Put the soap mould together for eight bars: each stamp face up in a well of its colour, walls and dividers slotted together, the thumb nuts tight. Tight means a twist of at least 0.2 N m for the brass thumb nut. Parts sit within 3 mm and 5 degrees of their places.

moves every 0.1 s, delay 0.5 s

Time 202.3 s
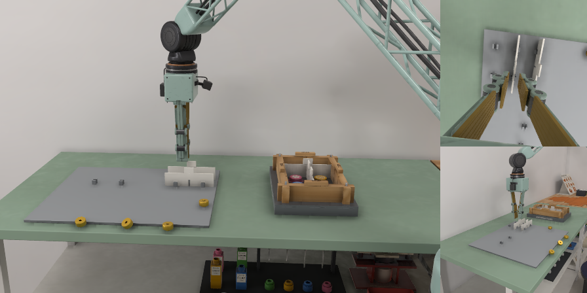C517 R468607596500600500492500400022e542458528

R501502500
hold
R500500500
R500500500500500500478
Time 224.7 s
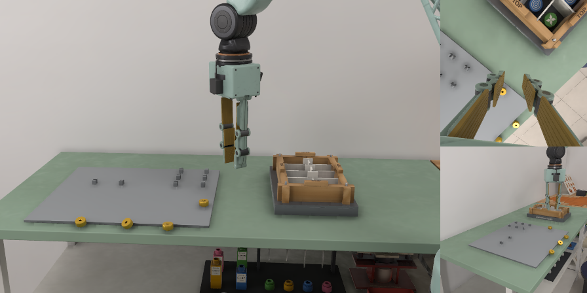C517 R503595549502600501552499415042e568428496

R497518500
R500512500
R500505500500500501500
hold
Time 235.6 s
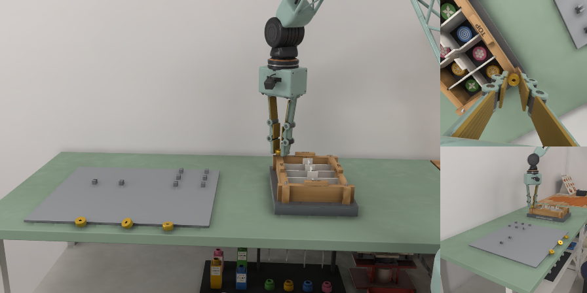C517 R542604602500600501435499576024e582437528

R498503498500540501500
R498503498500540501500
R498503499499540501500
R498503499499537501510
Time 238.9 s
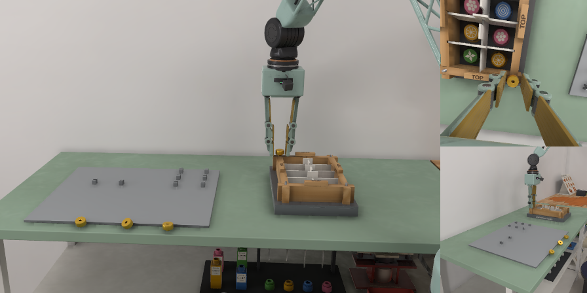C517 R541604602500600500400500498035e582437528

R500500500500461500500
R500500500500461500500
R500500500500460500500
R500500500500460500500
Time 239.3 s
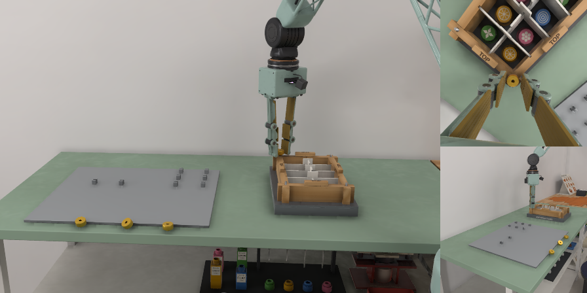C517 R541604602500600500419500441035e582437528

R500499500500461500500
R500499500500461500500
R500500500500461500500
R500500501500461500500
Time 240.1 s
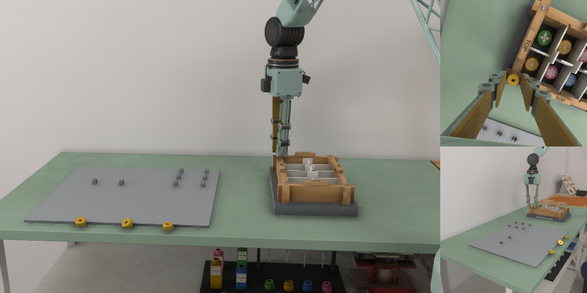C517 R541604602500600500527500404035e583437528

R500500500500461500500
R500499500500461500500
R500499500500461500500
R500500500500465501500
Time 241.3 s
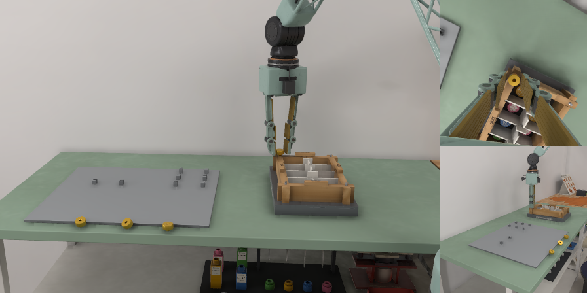C517 R541603602500600500597500525035e583437528

hold
hold
hold
R499500500500517500500
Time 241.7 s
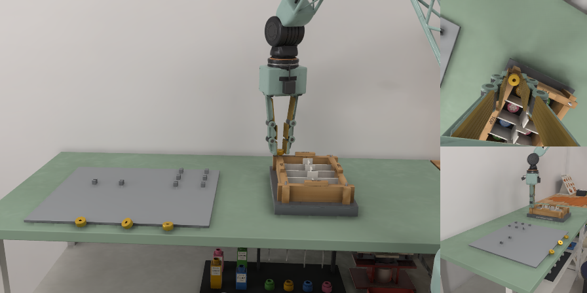C517 R541603602500600500597500525025e583437528

R499500500500534500500
R499500500500540500500
R499500500500540500500
R499500500500541500500
R499500500500541500500
R499500500500540500500
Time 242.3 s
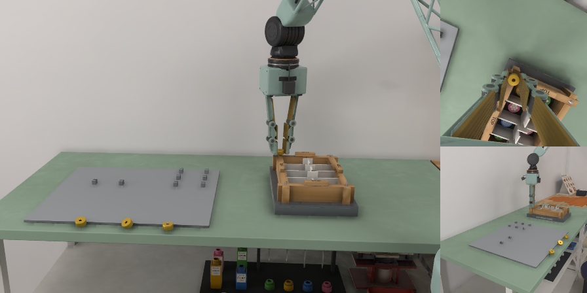C517 R541603602500600500599500515024e583437528

R500500500500540500500
R500500500500540500500
R500500500500540500500
R500500500500539500500
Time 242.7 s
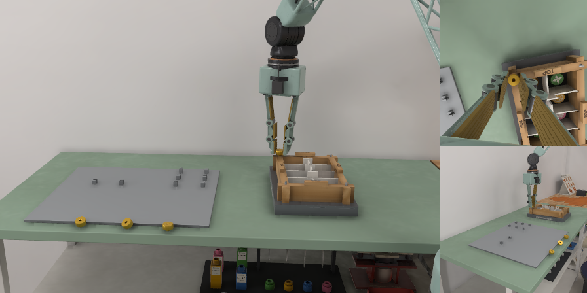C517 R541603602500600500590500456024e583437528

R500500500500539500500
R500500500500540500500
R500500500500540500500
R500501499500539500500
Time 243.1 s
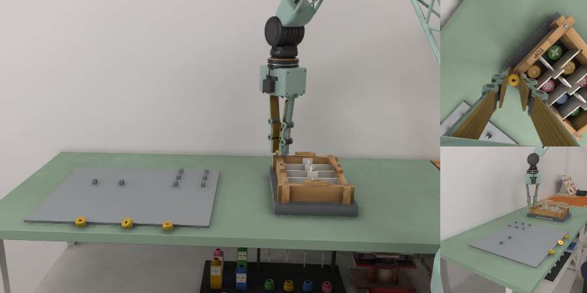C517 R541604602500600500548500412024e583437528

R500501499500539500500
R500501499500540500500
R500501499500540500500
R500501499500539500500
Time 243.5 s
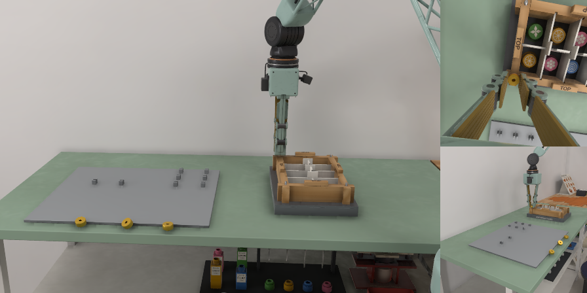C517 R541604602500600500489500401024e583437528

R500501499500539500500
R500501499499540500500
R500501499499539500500
R500501499500539500500
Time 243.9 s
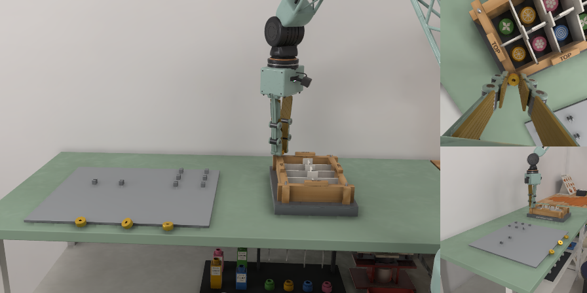C517 R541604602500600500434500425024e583437528

R499501499500540500500
R499501499500540501500
R499501499500539501500
R499501499500539501500
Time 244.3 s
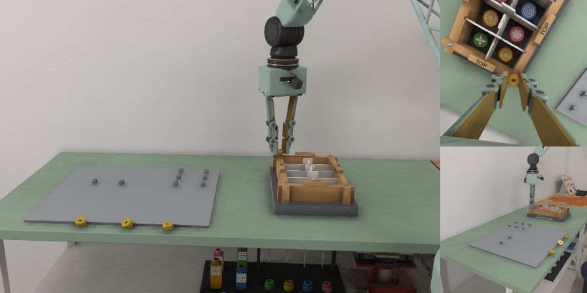C517 R541604602500600500403500477024e582437528

R499501499499539500500
R499501499499540501500
R499501499500540501500
R499501499500539501500
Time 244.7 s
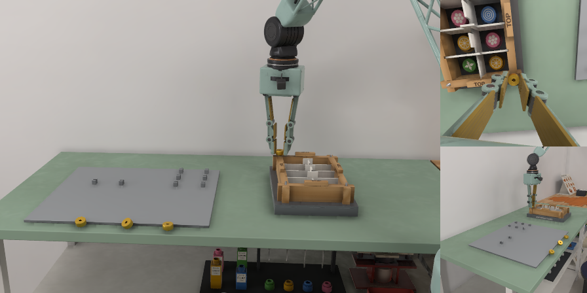C517 R541604602500600500407500537024e582437528

R499501499500539500500
R499501499500540500500
R499501499500540501500
R499501500500539501500
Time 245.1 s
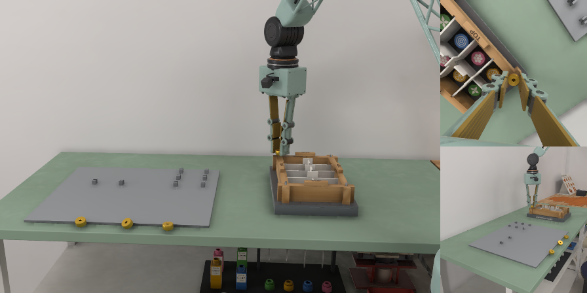C517 R541604602500600500445500583024e582437528

R499501500500539500500
R499501500500539500500
R499501500500534501510
R499501500500519501500
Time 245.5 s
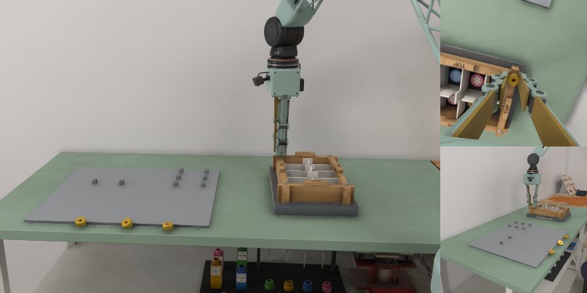C517 R541604602501600500503500600024e582437528

hold
R500500500500501500500
hold
hold
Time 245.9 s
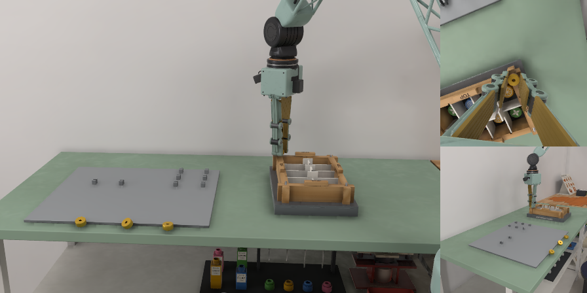C517 R541604602501600500559499581024e582437528

R500500500500482500500
R500500500500465500500
R500500500500460500500
R500499500500460500500
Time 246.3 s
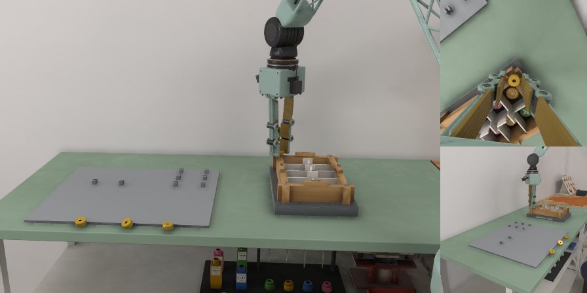C517 R541604602500600500573500569035e582437528

R500499500500461500500
R500500500500461500500
R500501500500460500500
R500500500500460500500
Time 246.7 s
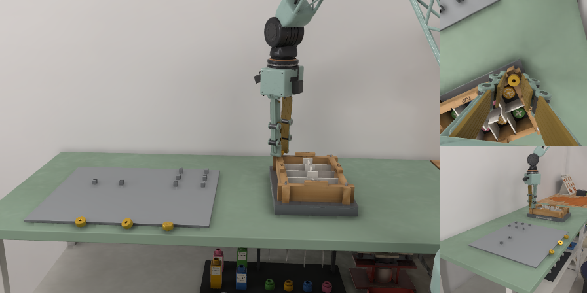C517 R541604602500600500552500585035e582437528

R500500500500461500500
R500500500500461500500
R500500500500460500500
R500500500500460500500
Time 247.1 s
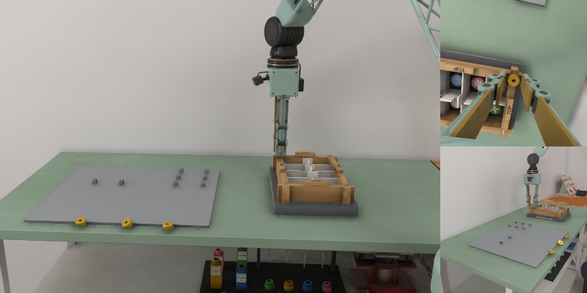C517 R541604602500600500494500600035e582437528

R500500500500461500500
R500500500500461500500
R500500500500460500500
R500500500500460500500
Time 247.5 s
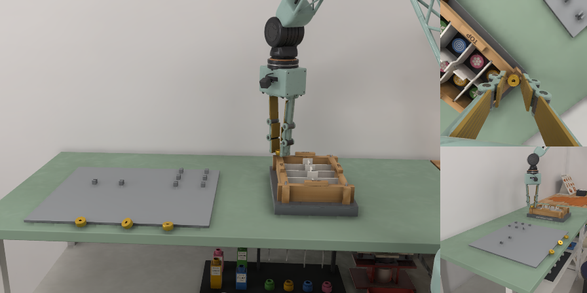C517 R541604602500600500438500578035e582437528

R500500500500461500500
R500499500500461500500
R500500500500461499500
R500500500500460499500
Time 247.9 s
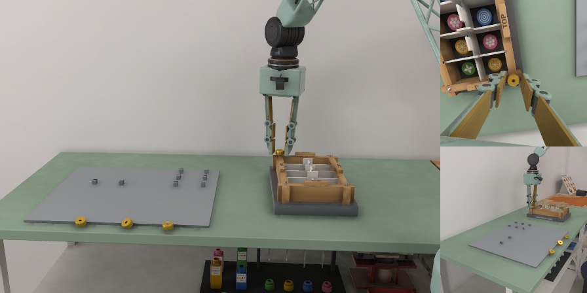C517 R541604602500600500404500528035e583437528

R499500500500460500500
R500500500500461500500
R500500500500461500500
R500500500500461500500
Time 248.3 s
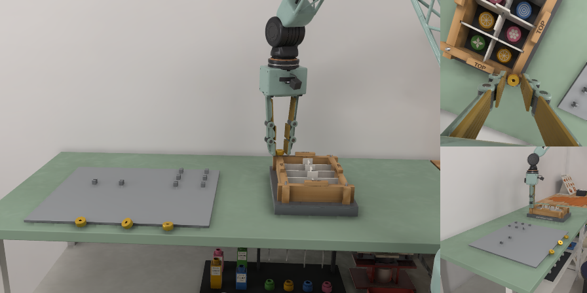C517 R541604602500600500405500468035e583437528

R500500500500461500500
R500500500500460500500
R500500500500460500500
R500500500500461500500
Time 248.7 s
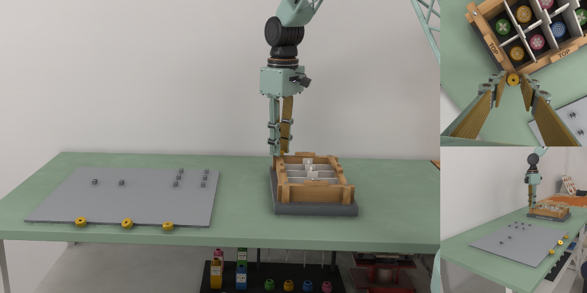C517 R541604602500600500441500419035e582437528

R500500500500461500500
R500500500500460500500
R500500500500461500500
R500500500500461500500
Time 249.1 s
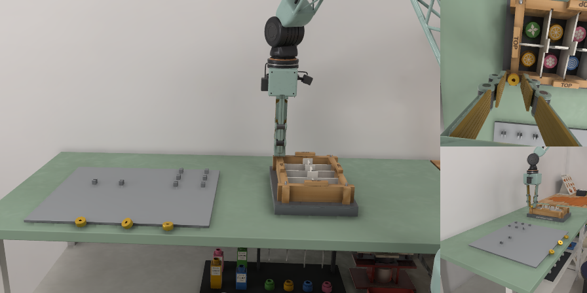C517 R541604602500600500498500400035e583437528

R500500500500460500500
R500500500500460500500
R500500500500461500500
R500500500500461500500
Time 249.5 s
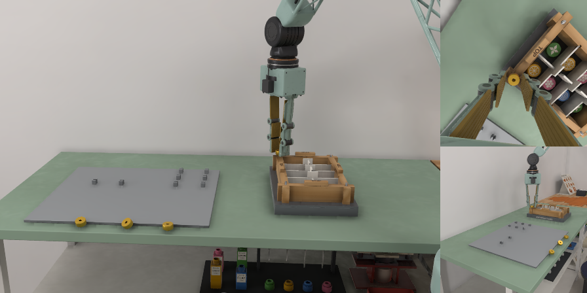C517 R541604602500600500556500417035e583437528

R500500500500461500500
R500500500500465500500
R500500500500480500500
hold
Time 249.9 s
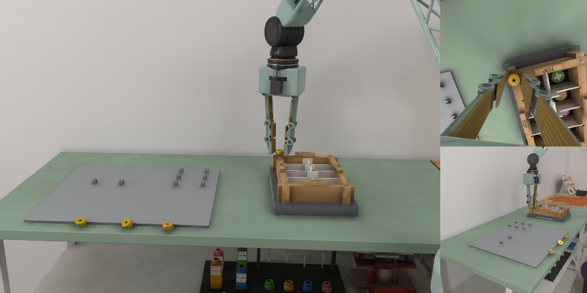C517 R541604602500600500593500464035e582437528

hold
R500500500500501500465
hold
hold
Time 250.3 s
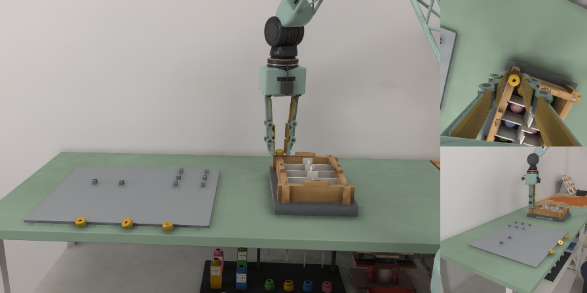C517 R541604602500600500598500521035e582437528

hold
hold
hold
hold
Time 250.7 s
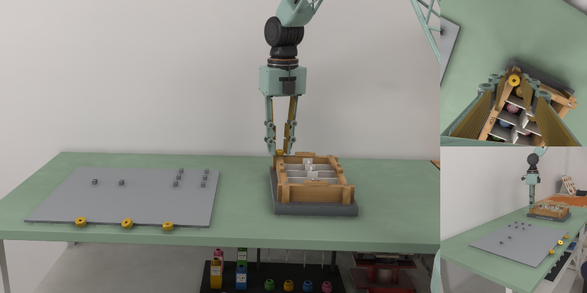C517 R541604602500600500597500526034e582437528

hold
R499499500500517500500
R499500500500534500500
R499500500500540500500
R499500500500540500500
R499500500500540500500
R499500500500540500500
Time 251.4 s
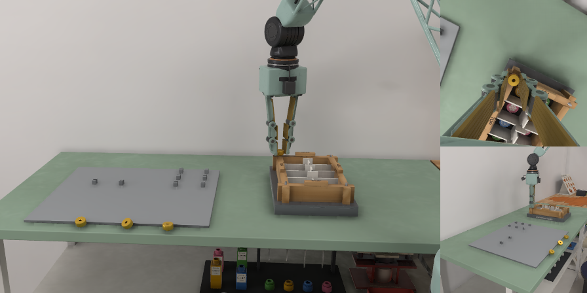C517 R541604602500600500597500526024e582437528

R499500500500540500500
R499500500500540500500
R499500499500540500500
R499500499500540500500
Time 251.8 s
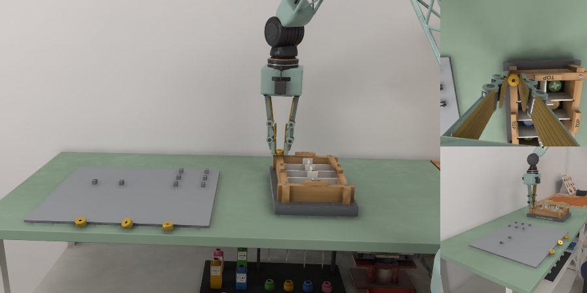C517 R541604602500600500596500471024e582437528

R499500500500540500500
R499500500500541501500
R499500500500541501500
R499500499500540500500
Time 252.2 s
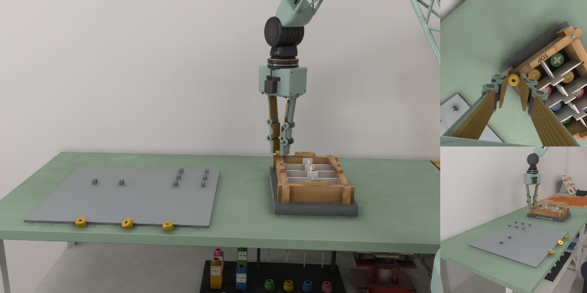C517 R541604602500600500562500421024e582437528

R499500499500540500500
R499500499500540500500
R499500500500540501500
R499500500500540501500
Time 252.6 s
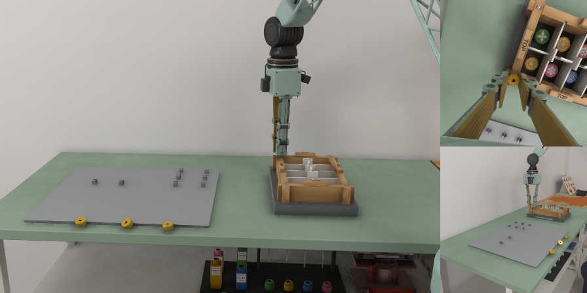C517 R541604602500600500505500400024e582437528

R499500500500540500500
R499500499500540500500
R499500499500540501500
R499500499500540501500
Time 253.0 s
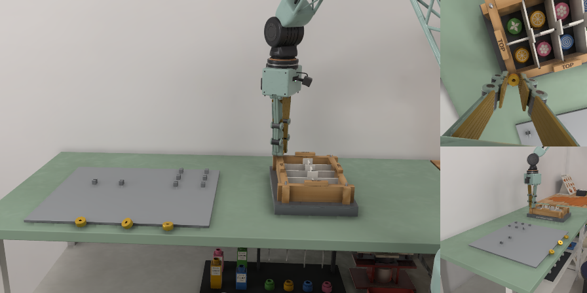C517 R541604602500600500447500415024e582437528

R499500500499540500500
R499500500499540500500
R499500499500541501500
R499500499501541501500
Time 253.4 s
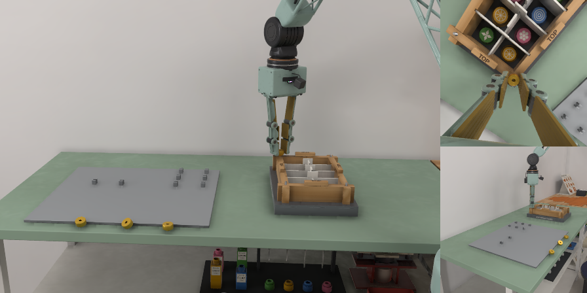C517 R541604602501600500408501461024e582437528

R499500499500540500500
R499500500499540500500
R499500500500540501500
R499500500500540501500
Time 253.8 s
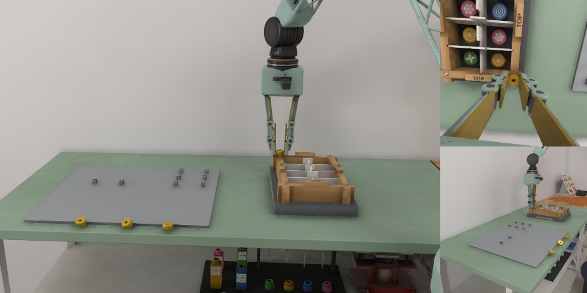C517 R541604602501600499402501520024e582437529

R499500499500540500500
R499500500500540500500
R499500500500540501500
R499500500500540501500
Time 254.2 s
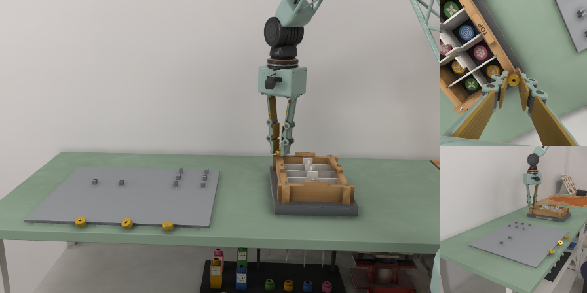C517 R541604602501600500432500573024e582437528

R499500500500540500500
R499500499500540500500
R499500499500540501500
R499500499500536501510
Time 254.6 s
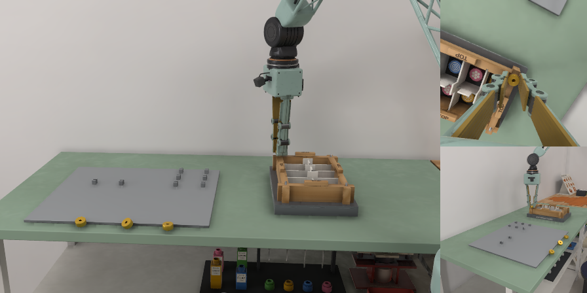C517 R541604602501600500486500599024e582437528

R499500500500520500500
R499500500500506500500
R500500500
hold
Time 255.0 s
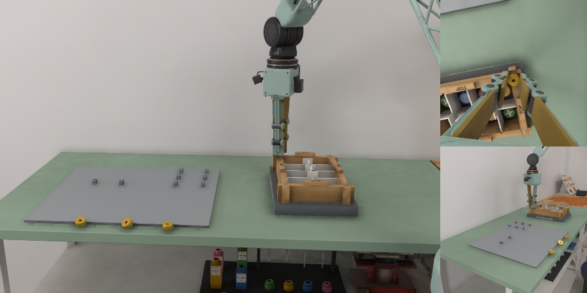C517 R541604602501600500545500589024e582437528

hold
R500500500500483500500
R500500500500466500500
R500500500500460500500
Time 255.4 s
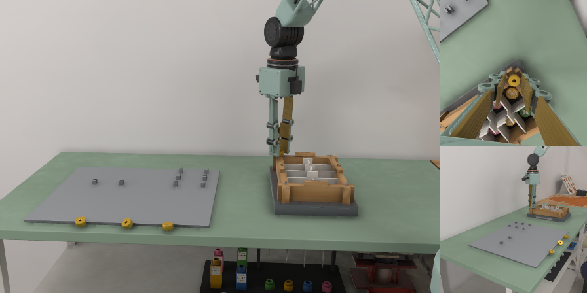C517 R541604602500600500571500570035e582437528

R500500500500461500500
R500500500500461500500
R500500500500460500500
R500500500500460500500
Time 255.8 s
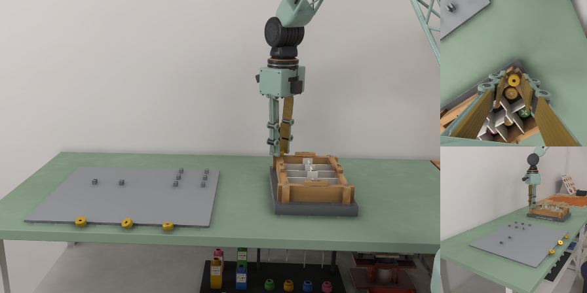C517 R541604602500600500564500577035e582437528

R500500500500461500500
R500500500500461500500
R500500500500461500500
R500500500500461500500
